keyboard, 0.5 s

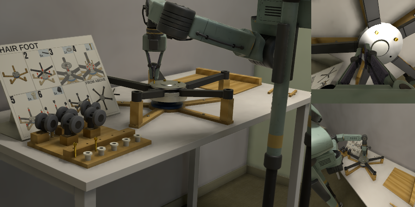R 6 389 1833, 1 100 0, 99 -1 -10, 6. Base. Camera 513, 1 26 96, 100 -3 0

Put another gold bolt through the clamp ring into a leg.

> f12 x1
